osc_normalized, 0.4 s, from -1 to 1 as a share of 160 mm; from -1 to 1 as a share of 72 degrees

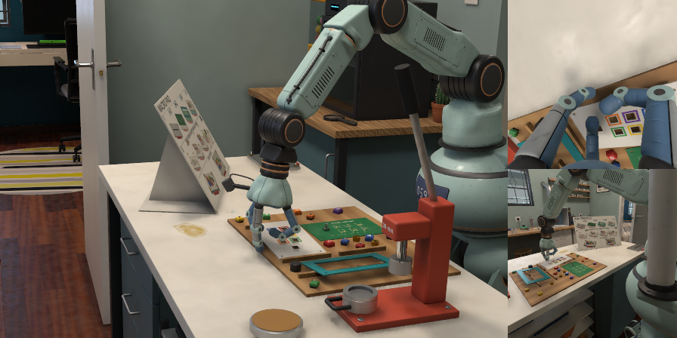R 588 190 21, 17 5 -98, -77 -61 -16, 11, tips 0 -3 148, 16 10 108, -17 10 109. Base. Camera 1095 1586 590, -32 -91 -26, -95 32 2

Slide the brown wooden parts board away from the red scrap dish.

[0.000, -0.004, 0.289, 0.000, 0.000, 0.000, 0.72, 0.000, -0.021, 0.016, 0.000, 0.000, 0.000, 0.000, 0.000, 0.000, -0.002, 0.000, 0.000]
